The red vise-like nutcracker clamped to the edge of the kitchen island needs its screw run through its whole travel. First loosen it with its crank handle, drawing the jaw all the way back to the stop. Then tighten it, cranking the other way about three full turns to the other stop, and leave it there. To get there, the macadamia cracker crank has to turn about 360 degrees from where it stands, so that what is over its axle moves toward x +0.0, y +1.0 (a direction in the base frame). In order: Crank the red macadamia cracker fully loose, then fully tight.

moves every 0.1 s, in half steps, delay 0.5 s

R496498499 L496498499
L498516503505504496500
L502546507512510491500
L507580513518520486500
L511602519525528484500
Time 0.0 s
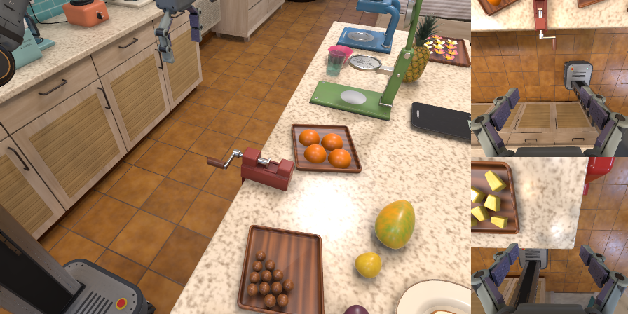C545 R453638229500600500459500409106e381604261 L470571405500600500459500409106e395519437

L512614524531534486500
L512614524534538486500
L513612523535538487500
L514608521534540489500
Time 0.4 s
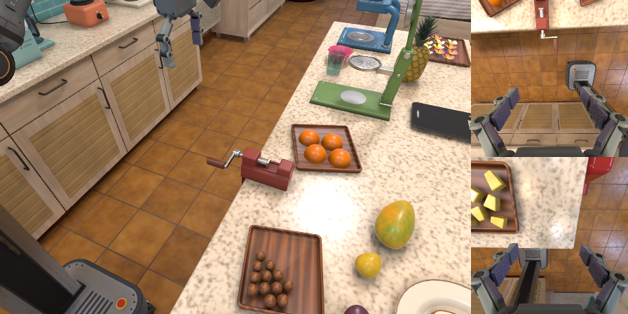C545 R452638229500600500459500409106e381604261 L470575406502600503457504410106e395521438

L514606521534540489500
L514606518534540489500
Re501496498 L513608515534538486500e516628518
R497498500 L513608510532538482500e509632512
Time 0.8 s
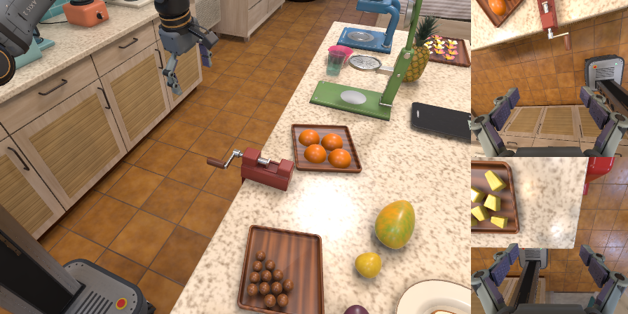C545 R452638230500600500459500409106e381604261 L473593410512598518442521421106e399533446

L510606503530534478500e500616510
L508600496527532475500e486626505
L503594490522528472500e474650498
L498588483519522469500e453674489
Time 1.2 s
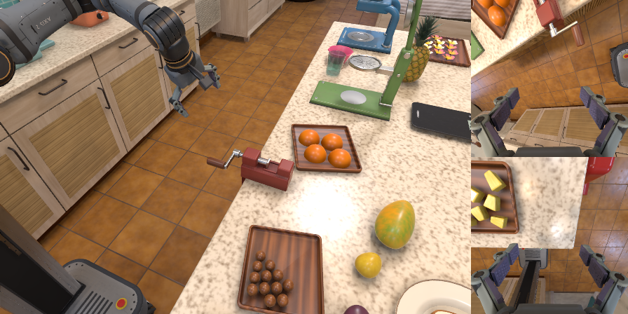C545 R452638229500600500459500409106e381604261 L476610413523592532429538441106e403550450

L495578481514516465500e439678478
L490570480511510463500
L489558479508506461500
L484550478506500457500
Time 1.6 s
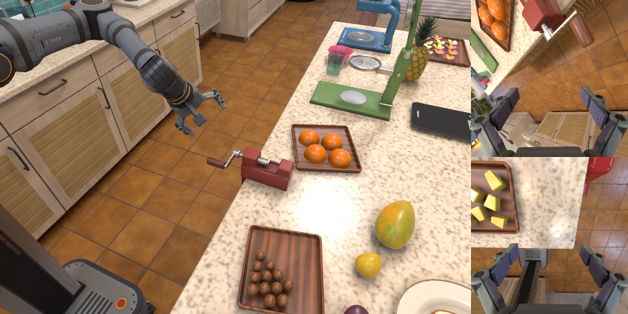C545 R452638230500600500459500409106e381604261 L479628413540583540425554462106e404569452

L483540476504496455500
L481530475504494452500
L479518471504494452500
L479510466505494451500
